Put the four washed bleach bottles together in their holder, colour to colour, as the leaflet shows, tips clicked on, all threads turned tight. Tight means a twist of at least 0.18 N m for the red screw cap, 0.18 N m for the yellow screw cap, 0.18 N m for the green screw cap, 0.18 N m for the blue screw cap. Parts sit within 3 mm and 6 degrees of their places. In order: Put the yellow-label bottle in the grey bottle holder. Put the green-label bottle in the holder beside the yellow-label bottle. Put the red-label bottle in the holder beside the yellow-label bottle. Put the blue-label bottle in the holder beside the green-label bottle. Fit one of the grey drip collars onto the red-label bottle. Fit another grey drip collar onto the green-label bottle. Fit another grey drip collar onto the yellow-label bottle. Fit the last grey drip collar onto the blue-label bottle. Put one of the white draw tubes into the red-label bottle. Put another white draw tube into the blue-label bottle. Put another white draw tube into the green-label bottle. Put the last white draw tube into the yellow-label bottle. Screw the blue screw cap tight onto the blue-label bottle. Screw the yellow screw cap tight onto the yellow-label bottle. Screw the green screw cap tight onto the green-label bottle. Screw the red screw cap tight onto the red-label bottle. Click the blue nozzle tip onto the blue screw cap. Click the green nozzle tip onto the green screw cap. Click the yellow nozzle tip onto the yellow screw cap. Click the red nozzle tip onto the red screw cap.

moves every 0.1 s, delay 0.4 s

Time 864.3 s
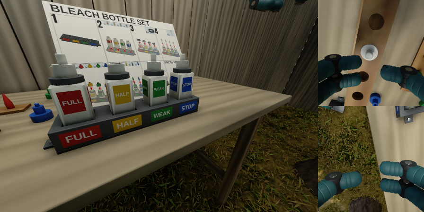C524 R550484307499600500466500594020t500481630i512518631m488518631e615449279 L387498271502600497438503578019t500518629i512482631m488482630e365446202 E500525

L500509500t500497501i500504501m500505500e500501501
Lt500497500i500505500m500505500
Lt500497500
Lt500501500i500501500m500501500
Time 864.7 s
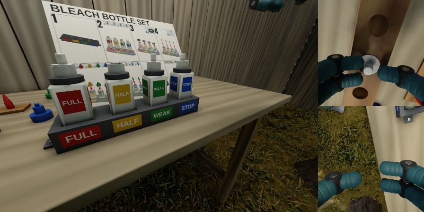C524 R550484307499600500466500594020t500481630i512518631m488518631e615449279 L388508270502600498437503578012t500515629i512486631m488485631e365446201 E500525

Lt500499499i500501499m500501499
Lt500498498i500502498m500503498
hold
Lt500500499i500499499m500500499
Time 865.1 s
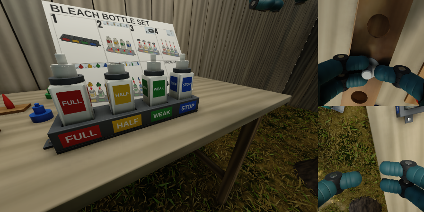C524 R550484307499600500466500594020t500481630i512518631m488518631e615449279 L388508271502600498437503578005t500512629i512490631m488489631e365446201 E500525

L500499500t500506501i500494501m500494501
L500493500t500509502i500490501m500491501
L500485501i500492501m500491501
L500477501i500495501m500495501
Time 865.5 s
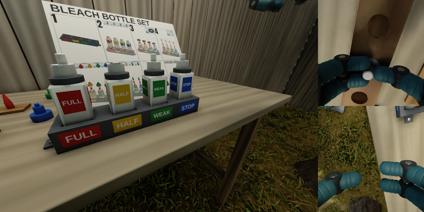C524 R550484307499600500466500594020t500481630i512518631m488518631e615449279 L388508270502600498437503578003t500511627i512491629m488491629e365446201 E500525

L500472501e499502503
L500476501e498503504
L500483501
hold
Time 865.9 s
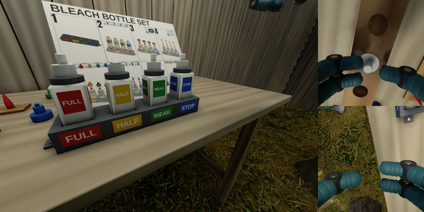C524 R550484307500600500466500594020t500481630i512518631m488518631e615449279 L388502271502600498437503578020t500519629i512482630m488482630e365446201 E500525

L500498500
hold
hold
L500508499t500497500i500503500m500503500
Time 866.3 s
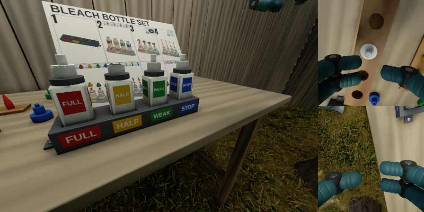C524 R550484307499600500466499594020t500481630i512518631m488518631e615449278 L387495271502600498437503577022t500520629i512482631m488481631e365447202 E500525

L500517499499500500500t500497499i500502499m500502499
L500523498t500497500i500503500m500503500
L500525499t500499499i500501499m500501499
L500522499t500498500i500503500m500503500
L500517500t500497500i500505500m500505500e499504499
